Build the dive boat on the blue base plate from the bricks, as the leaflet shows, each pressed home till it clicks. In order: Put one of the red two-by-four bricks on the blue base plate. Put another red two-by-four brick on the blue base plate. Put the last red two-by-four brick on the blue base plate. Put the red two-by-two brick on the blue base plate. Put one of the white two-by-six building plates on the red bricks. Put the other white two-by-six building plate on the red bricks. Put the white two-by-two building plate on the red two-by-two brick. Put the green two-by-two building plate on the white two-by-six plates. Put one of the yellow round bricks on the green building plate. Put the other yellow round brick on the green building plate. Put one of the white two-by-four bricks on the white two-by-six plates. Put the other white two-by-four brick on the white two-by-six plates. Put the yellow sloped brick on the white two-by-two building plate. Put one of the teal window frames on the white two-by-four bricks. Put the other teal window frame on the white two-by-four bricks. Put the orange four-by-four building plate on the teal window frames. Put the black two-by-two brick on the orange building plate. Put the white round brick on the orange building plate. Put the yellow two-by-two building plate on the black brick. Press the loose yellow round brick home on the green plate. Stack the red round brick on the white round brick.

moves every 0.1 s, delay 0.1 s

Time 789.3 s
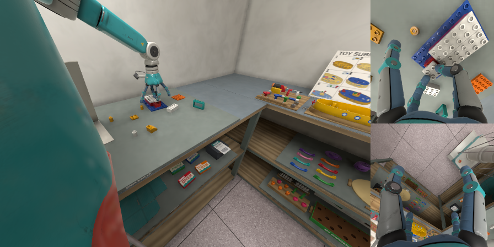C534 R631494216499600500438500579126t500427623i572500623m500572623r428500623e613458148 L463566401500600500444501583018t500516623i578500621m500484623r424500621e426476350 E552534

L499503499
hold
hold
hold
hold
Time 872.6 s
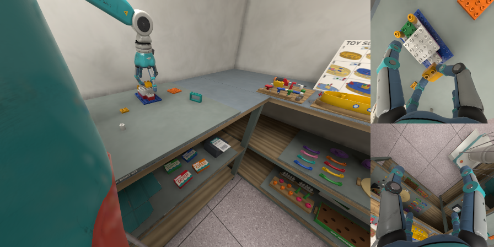C534 R631493216499600500438500578126t500427623i572500623m500572623r428500623e614462149 L457542393490599513581500559024t500519621i576500621m500480622r425500622e413457343 E552534

L500507500
hold
hold
hold
hold
L500501500
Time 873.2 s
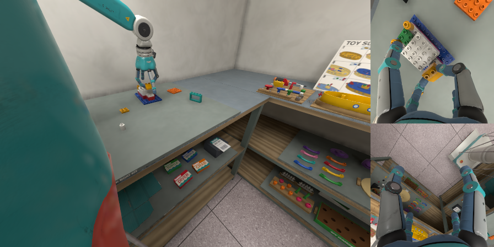C534 R631493216499600500438500578126t500427623i572500623m500572623r428500623e614462149 L457545394491598515583500556024t500519621i575500622m500480622r425500622e414458344 E552534

L500504501499500500500
L500509501498500500500e507503504
L500513500498500500500
L500510500
L499507499
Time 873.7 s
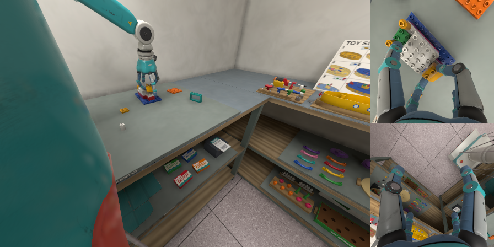C534 R631493216499600500438500578126t500427623i572500623m500572623r428500623e614462149 L457549395491599513583501556024t500519621i575500622m500480622r425500622e416460345 E552534

L499503500
hold
hold
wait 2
L499499500
L499501500
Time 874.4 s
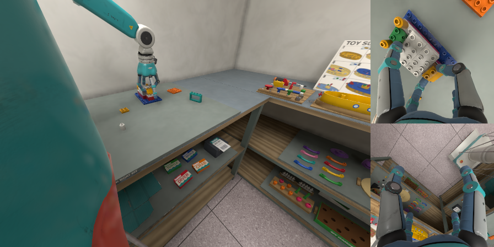C534 R631493216499600500438500578126t500427623i572500623m500572623r428500623e614462149 L457552395490599512583501556024t500519621i575500622m500480622r425500622e417461345 E552534

L499502500
hold
L500500500
hold
hold
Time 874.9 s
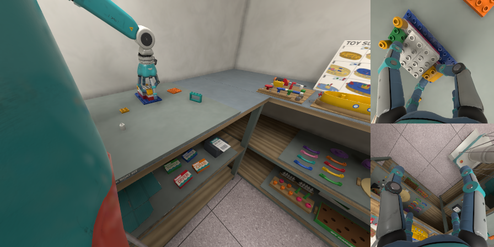C534 R631493216499600500438500578126t500427623i572500623m500572623r428500623e614462149 L457552395490599512583501556024t500519621i575500622m500480622r425500622e417461346 E552534

L500503500
L500505500
L500507499
L501509499
L501508499
Lt500475484
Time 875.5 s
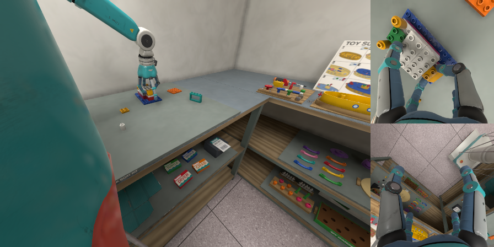C534 R631493216499600500438500578126t500427623i572500623m500572623r428500623e614462149 L457554395490599513583501556024t500518621i575500622m500480622r425500622e418462346 E552534

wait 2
L500504499
L500501499
L500499499
L500497499t500480489m500532479
Lt500493497m500512495
Lt500501500m500499500
